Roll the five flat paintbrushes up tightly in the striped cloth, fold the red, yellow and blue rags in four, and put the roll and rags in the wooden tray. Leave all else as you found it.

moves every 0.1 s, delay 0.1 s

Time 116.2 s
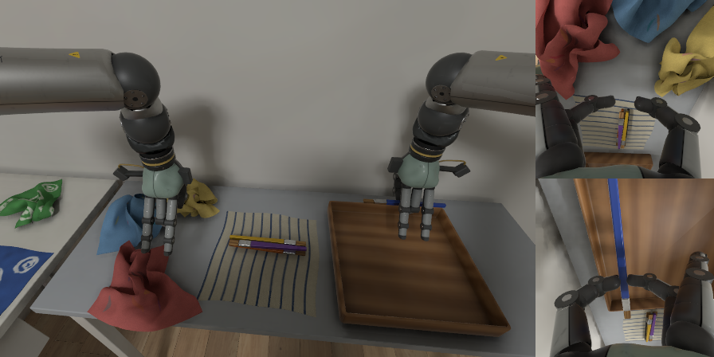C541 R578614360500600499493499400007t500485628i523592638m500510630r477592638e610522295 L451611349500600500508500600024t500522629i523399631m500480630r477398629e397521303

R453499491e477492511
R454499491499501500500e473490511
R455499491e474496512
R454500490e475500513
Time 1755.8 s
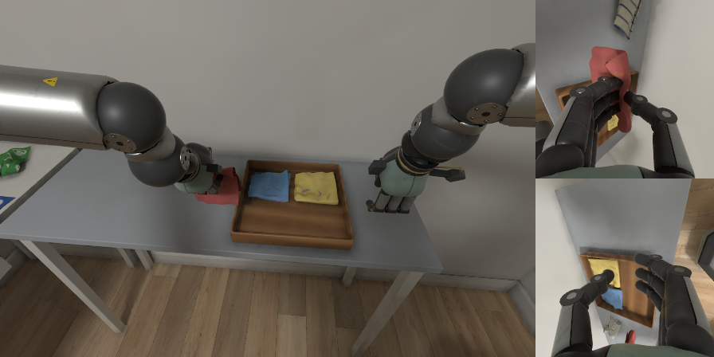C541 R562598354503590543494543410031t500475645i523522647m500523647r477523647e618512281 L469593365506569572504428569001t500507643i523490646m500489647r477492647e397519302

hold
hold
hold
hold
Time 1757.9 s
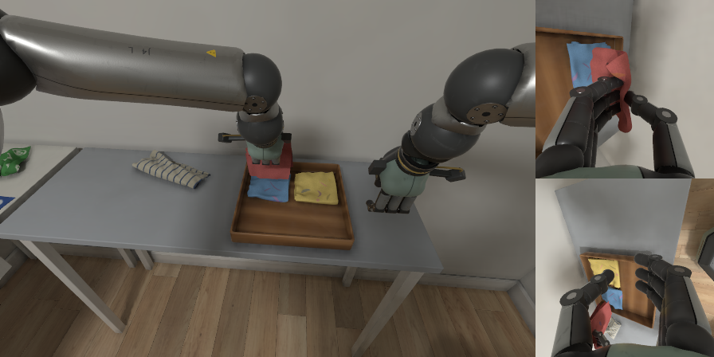C541 R562598354503590543494543410031t500475645i523522647m500523647r477523647e618512281 L503591388505570571505428570001t500507643i523490646m500489647r477492647e433518317

L527498517
L525498518
L520502522
L514505525
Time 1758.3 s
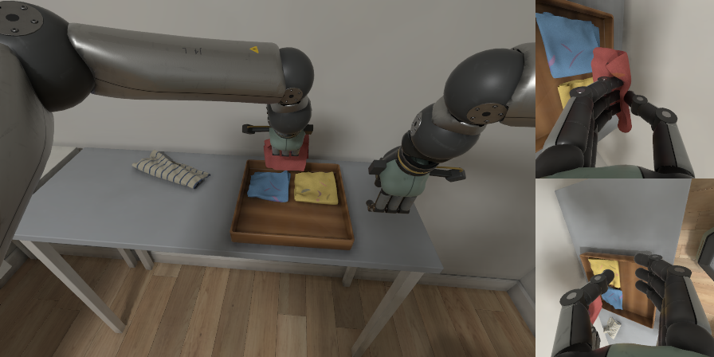C541 R562598354503590543494543410031t500475645i523522647m500523647r477523647e618512281 L515591397504570572505428570001t500507643i523490646m500489647r477492647e446521319

L508509527
L503512527
L500515522
L500516514
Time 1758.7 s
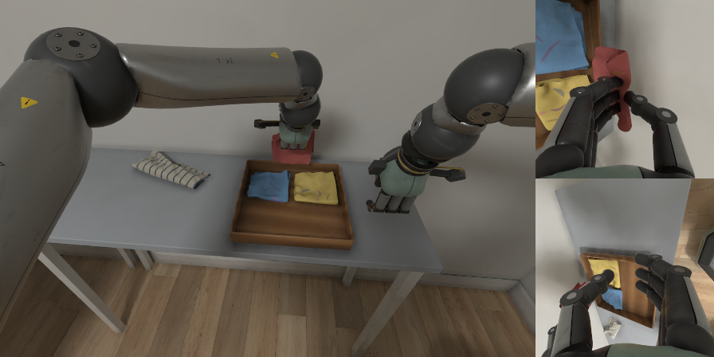C541 R562598354503590543494543410031t500475645i523522647m500523647r477523647e618512281 L519596409504570571505429570001t500507643i523490646m500489647r477492647e454527320

L500513506
L499508501
L499504499
hold
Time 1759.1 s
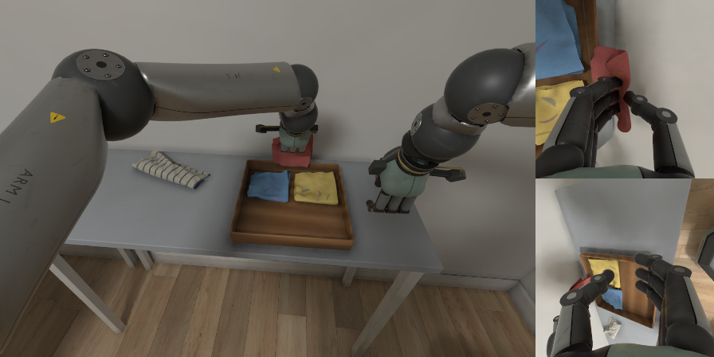C541 R562598353503590543494543410031t500475645i523522647m500523647r477523647e618512281 L519602413504570572505428570001t500507643i523490646m500489647r477492647e456532322

hold
hold
hold
L498498499
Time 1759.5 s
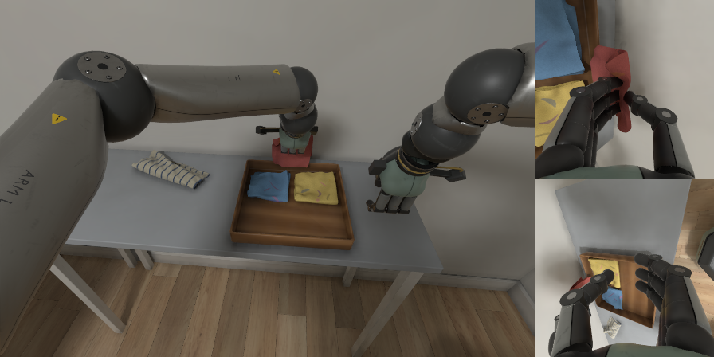C541 R562598354503590543494543410031t500475645i523522647m500523647r477523647e618512281 L519602413504570572505428569001t500507643i523490646m500489647r477492647e456532322

L497498499
hold
L498499499
hold
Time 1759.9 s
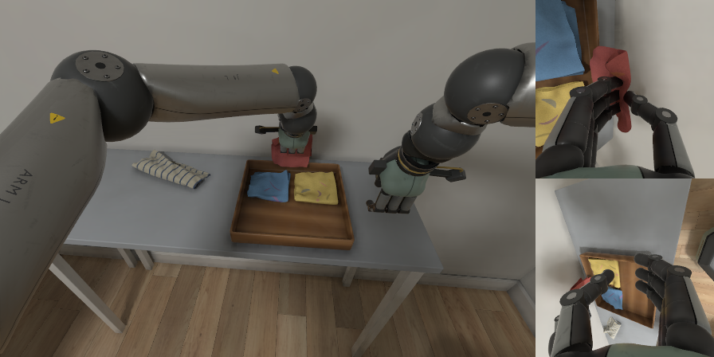C541 R562598354503590543494543410031t500475645i523522647m500523647r477523647e618512281 L519602413504570572505428569001t500507643i523490646m500489647r477492647e455532322

hold
hold
hold
hold
hold
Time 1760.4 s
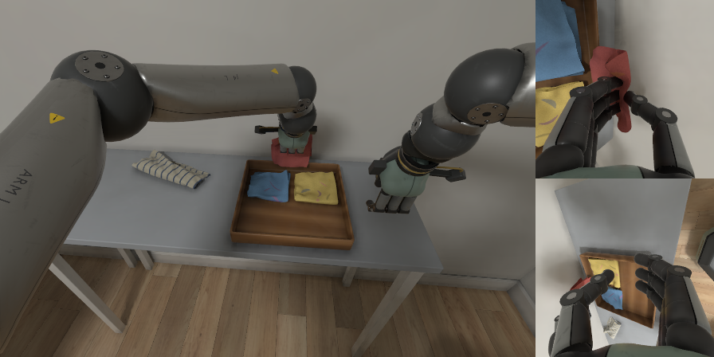C541 R562598354503590543494543410031t500475645i523522647m500523647r477523647e618512281 L519602413504570572505428569001t500507643i523490646m500489647r477492647e455532322

hold
hold
L499500497
L499502496
L499505495
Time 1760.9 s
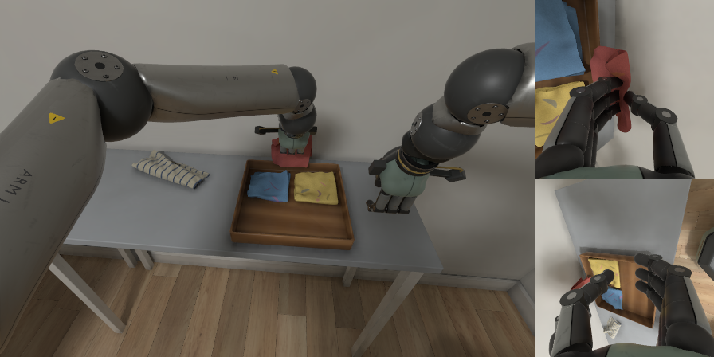C541 R562598354503590543494543410031t500475645i523522647m500523647r477523647e618512281 L519602413504570572505428569001t500507643i523490646m500489647r477492647e455532322

L499507493499500500500
L498509491e500501500
L498510490499500500500
L499510489498500500500
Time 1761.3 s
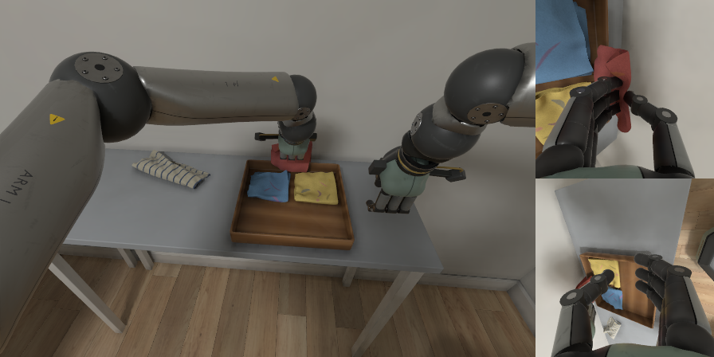C541 R562598354503590543494543410031t500475645i523522647m500523647r477523647e618512281 L519606410504570571505429570001t500507643i523490646m500489647r477492647e455532322

L498510489498500500500
L498510489498500500500
L498510489
L498511489498500500500
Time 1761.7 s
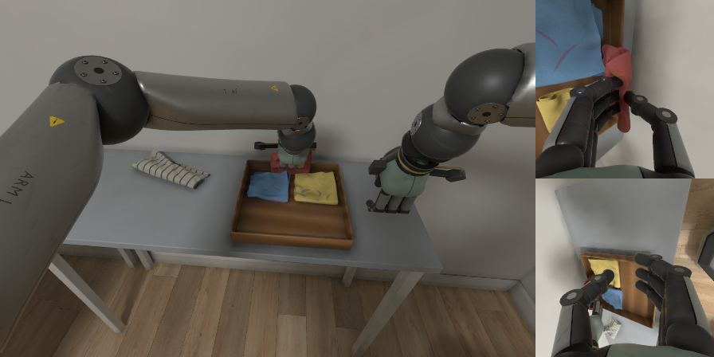C541 R562598354503590543494543410031t500475645i523522647m500523647r477523647e618512281 L519611405504572569505431572001t500507643i523490646m500489647r477492647e454533322

L498511489
L498510488498500500500
L498509488497500500500
L498509488497500500500
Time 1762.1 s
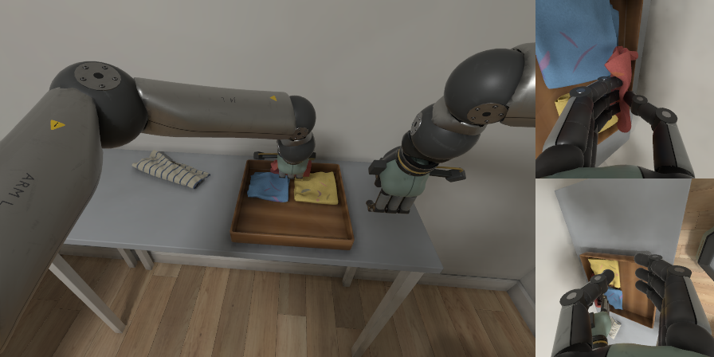C541 R562598354503590543494543410031t500475645i523522647m500523647r477523647e618512281 L518616401504574567505433574000t500507643i523490646m500489647r477492647e453535323

L498509488497500500500
L498509488497500500500
L498509488497500500500
L498509488498500500500
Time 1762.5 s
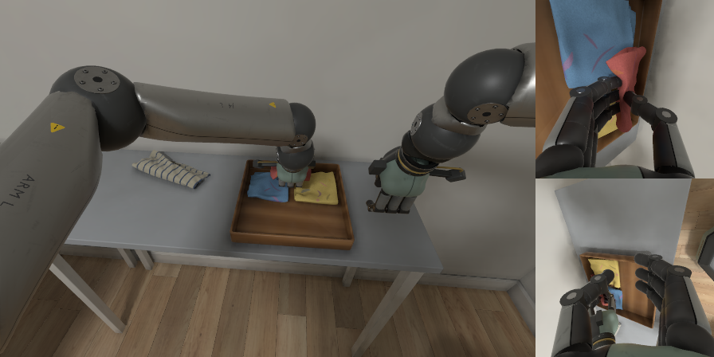C541 R562598354503590543494543410031t500475645i523522647m500523647r477523647e618512281 L518620396504577564505436577000t500507643i523490646m500489647r477492647e452536323

L498508488498500500500
L498508487497500500500
L498507487
L498506488498500500500
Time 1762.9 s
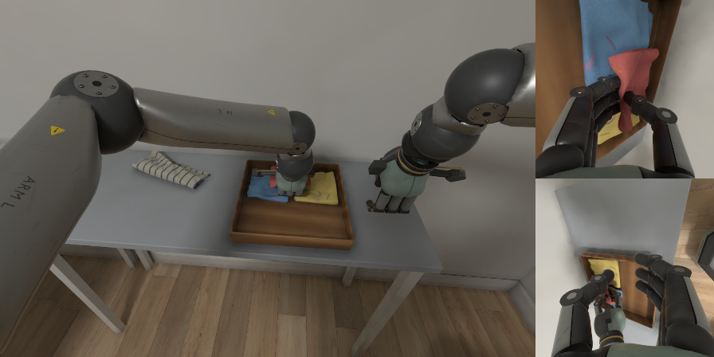C541 R562598354503590543494543410031t500475645i523522647m500523647r477523647e618512281 L518624391504579561505439579000t500507643i523490646m500489647r477492647e451538324

L498505490498500501500
L498504492
L499503494499500500500
hold
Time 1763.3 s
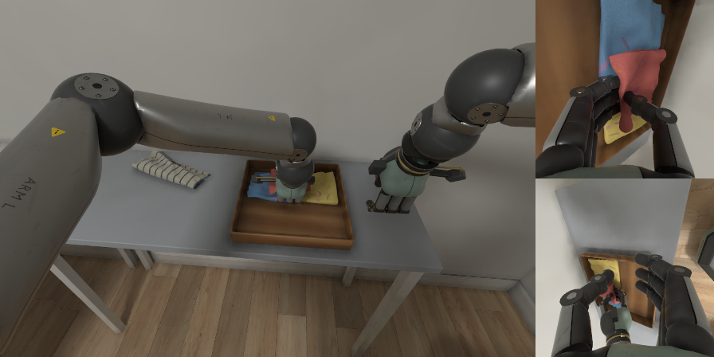C541 R562598354503590543494543410031t500475645i523522647m500523647r477523647e618512281 L517627387504581559506441580000t500507643i523490646m500489647r477492647e450538324

hold
hold
L499498500t500509502i500497500m500498500r500495500
L499497501t500514502i500493500m500494500r500492500
L499497502t500520502i500490500m500490500r500489500
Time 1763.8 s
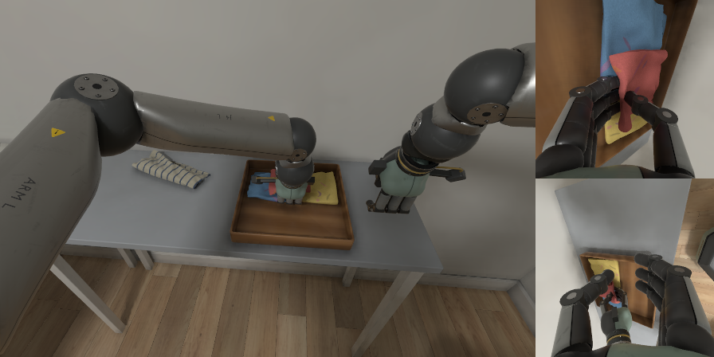C541 R562598354503590543494543410031t500475645i523522647m500523647r477523647e618512281 L517627387504581559506441581004t500510644i523489646m500488647r477489647e450539324

L499497502t500515501i500489500m500489500r500489500
L500497502t500507500m500493500
L500497501
L499497501
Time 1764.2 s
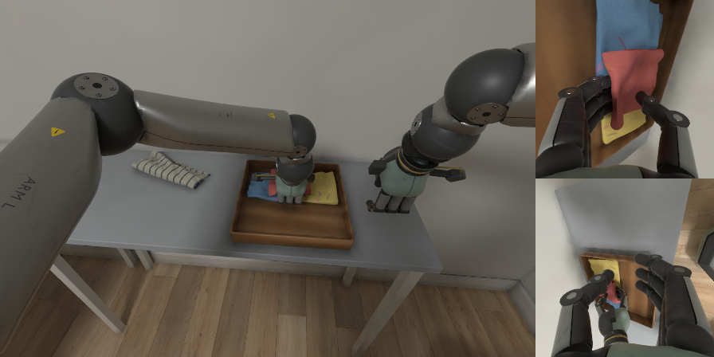C541 R562598354503590543494543410031t500475645i523522647m500523647r477523647e618512281 L518626388504581559506441581030t500525645i523478646m500477647r477478647e450538324

L499497502
hold
L499498501
L499498500
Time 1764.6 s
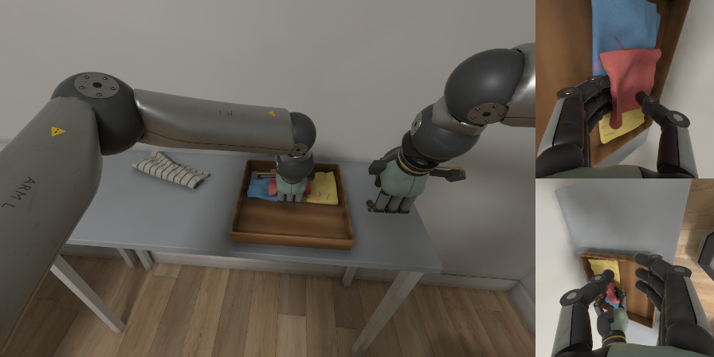C541 R562598354503590543494543410031t500475645i523522647m500523647r477523647e618512281 L518625389504581558506441581030t500525645i523477646m500477647r477477647e451538324

hold
hold
hold
L499499496
L498499492
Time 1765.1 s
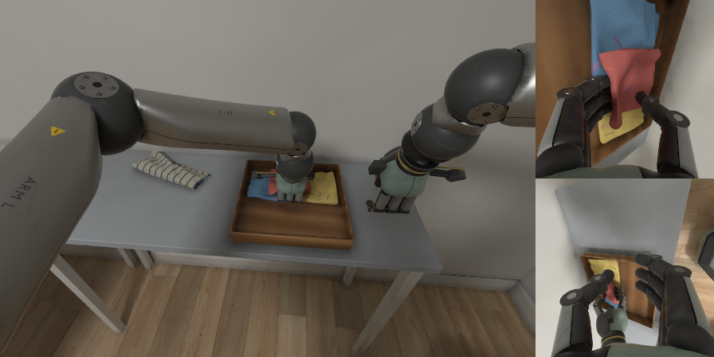C541 R562598354503590543494543410031t500475645i523522647m500523647r477523647e618512281 L518625389504581559506441581030t500525645i523477646m500477647r477477647e451538324

L498498486
L498497480e497495499
L497491479e496490498
L495484480
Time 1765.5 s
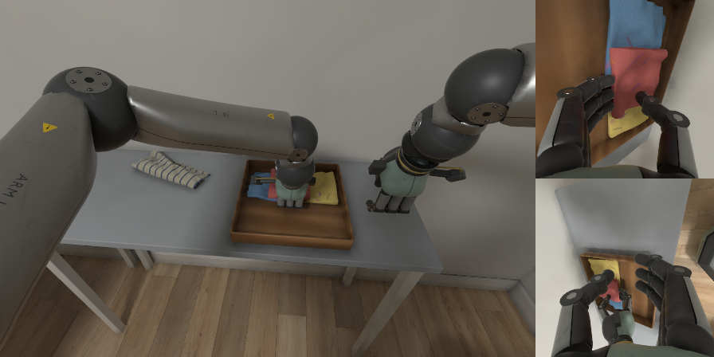C541 R562598354503590543494543410031t500475645i523522647m500523647r477523647e618512281 L517624383504581559506441581030t500525645i523477646m500477647r477477647e449537324

L492479483498500500500
L487478487496500500500
L481481491493500501500
L477484492491500501500
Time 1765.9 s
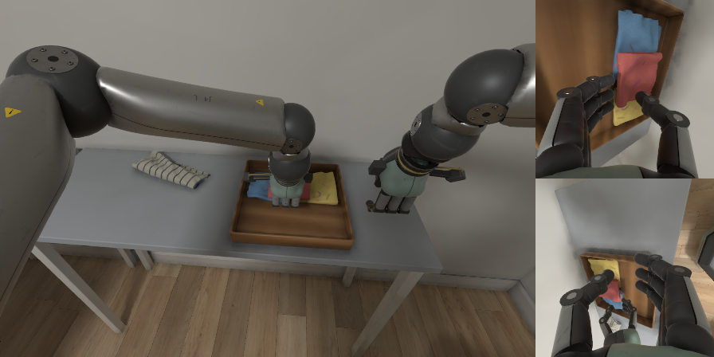C541 R562598354503590543494543410031t500475645i523522647m500523647r477523647e618512281 L513616377504583556506444583030t500525645i523477646m500477647r477477647e444531322

L475485493491500501500
L475484493491500501500
L474485493491500501500e482489494
L475485494490500501500e485480490
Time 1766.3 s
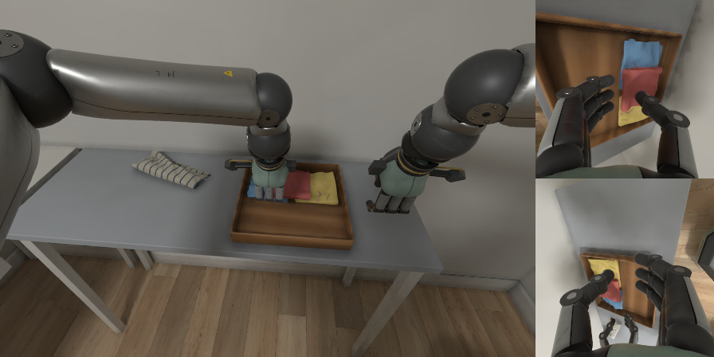C541 R562598354503590543494543410031t500475645i523522647m500523647r477523647e618512281 L503610373503590544507456590030t500525645i523477646m500477647r477477647e435527320

L474486496487500501500e491477489
L474486498485499501500e495482491
L476488500486499501500e499490495
L480491500488500501500e503493497
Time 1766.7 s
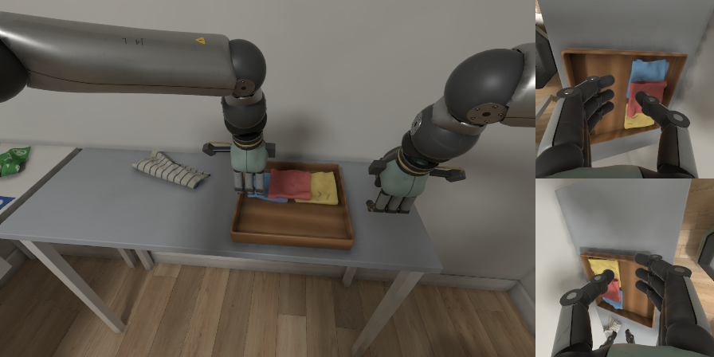C541 R562598354503590543494543410031t500475645i523522647m500523647r477523647e618512281 L492604372502597526507474596030t500525645i523477646m500477647r477477647e430518316

L485493500491500501500e505493497
L491495499495500501500e506494498
L496497498497500500500e505497500
L499498499499500500500
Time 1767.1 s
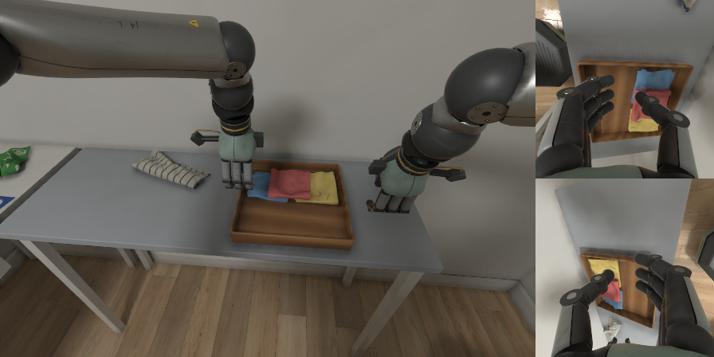C541 R562598354503590543494543410031t500475645i523522647m500523647r477523647e618512281 L487602371501599514507485599030t500525645i523477646m500477647r477477647e430514314

L499499500
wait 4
L500500499
hold
hold
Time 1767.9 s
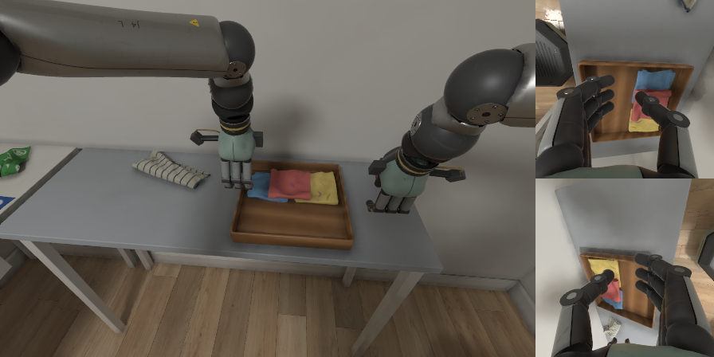C541 R562598354503590543494543410031t500475645i523522647m500523647r477523647e618512281 L487602372501599514507486599030t500525645i523477646m500477647r477477647e431514314

hold
B501502500
B503508500
L498500499 B505518500
B508529500
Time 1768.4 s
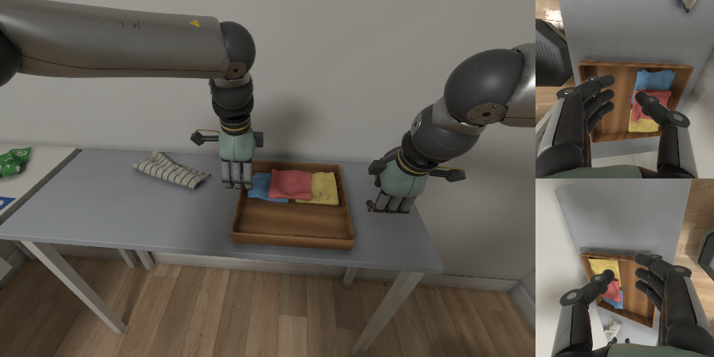C541 R562598354503590543494543410031t500475645i523522647m500523647r477523647e617512282 L487602372501599514507486599030t500525645i523477646m500477647r477477647e430514314

B512538501
B514547501
B516552501
B517558500
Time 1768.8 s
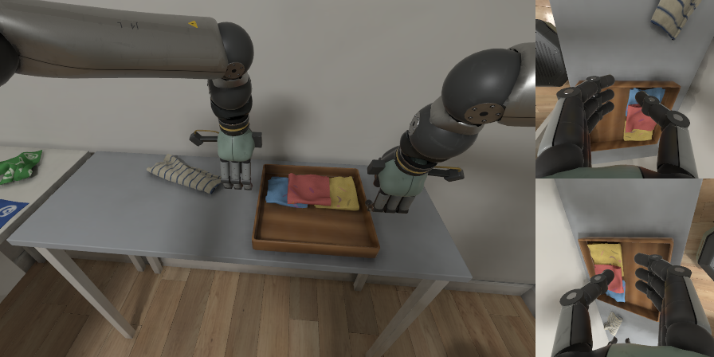C541 R562598354503590543494543410031t500475645i523522647m500523647r477523647e617512282 L486602372501599514507486599030t500525645i523477646m500477647r477477647e430514314

B518561500
B519564501
B520566501
B519564501
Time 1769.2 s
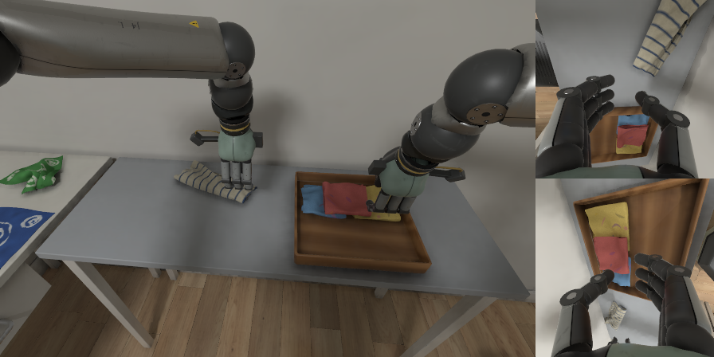C541 R562598354503590543494543410031t500475645i523522647m500523647r477523647e618512282 L486602372501599514507486599030t500525645i523477646m500477647r477477647e430514314

B519562501
B517556501
B515551501
B513543500
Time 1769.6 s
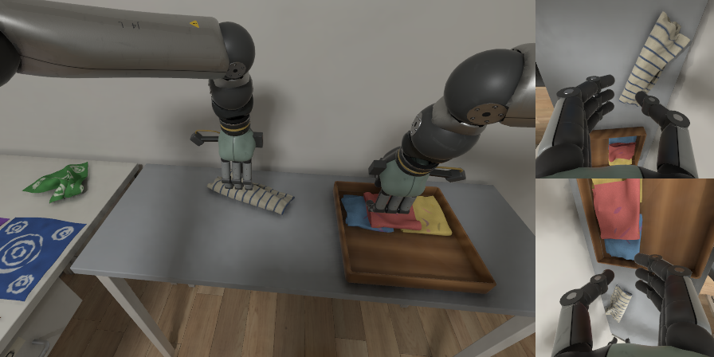C541 R563598353504590543494543410031t500475645i523522647m500523647r477523647e619512281 L487602371501599514507486599030t500525645i523477646m500477647r477477647e431514314

B511536500
B508528500
B505518501
hold
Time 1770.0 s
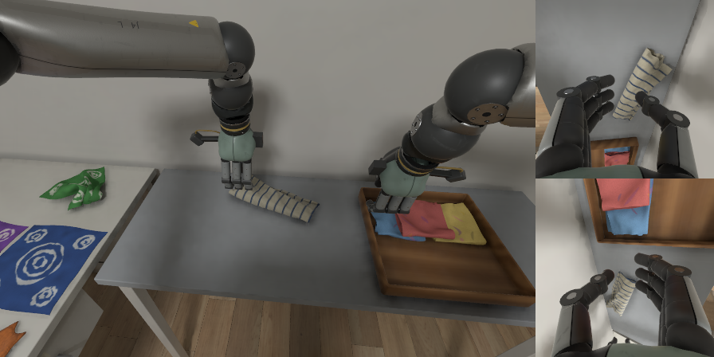C541 R563598353504590543494543410031t500475645i523522647m500523647r477523647e619512281 L487602371502599514507486599030t500525645i523477646m500477647r477477647e431514313

hold
hold
hold
hold
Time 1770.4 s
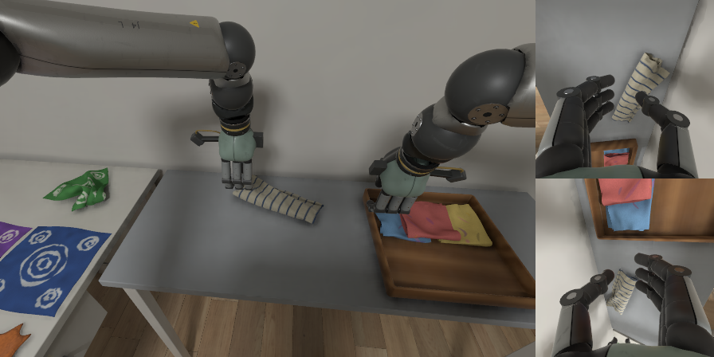C541 R562598354503590543494543410031t500475645i523522647m500523647r477523647e618512281 L487602372501599514507486599030t500525645i523477646m500477647r477477647e430514314

hold
hold
hold
hold
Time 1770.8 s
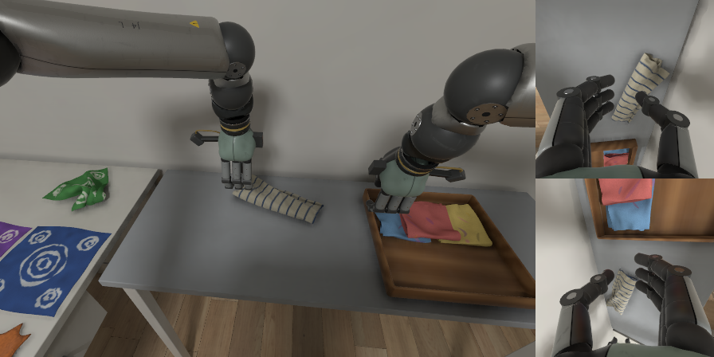C541 R562598354503590543494543410031t500475645i523522647m500523647r477523647e618512281 L487602372501599514507486599030t500525645i523477646m500477647r477477647e431514314

R497500500499500500500t500497500i500503500m500502500r500503500 L500500500t500503500i500497500m500497500r500497500
R494502502498500501500t500494500i500507500m500506500r500506500 L500501501499500500500t500506500i500493500m500494500r500493500
R489504504497500501500t500491500i500510500m500509500r500509500 L500504502498500499500t500509500i500490500m500491500r500490500
R485506506495500502500t500489500i500511500m500511500r500511500 L500505504498500498500t500511500i500489500m500489500r500489500
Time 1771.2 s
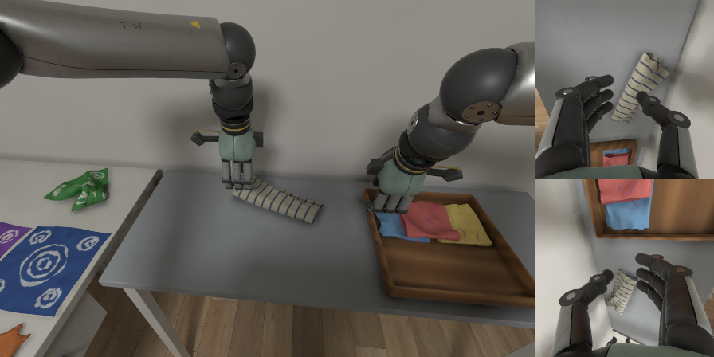C541 R561599354503591541493541409035t500473645i523525647m500525647r477525647e617512282 L487602372501599514507486599035t500527645i523474647m500474647r477474647e431514314

R480508508493500502500t500488500i500511500m500511500r500512500 L500506506498500498500t500512500i500489500m500488500r500489500
R478509509493499502500t500488500i500512500m500512500r500512500 L501507506498500498500t500513500i500489500m500488500r500489500
R478509509493499503500t500487500i500512500m500512500r500512500 L501507506497500498500t500513500i500488500m500488500r500488500
R478509509493500503500t500487500i500512500m500512500r500512500 L502507506497500499500t500513500i500488500m500488500r500488500
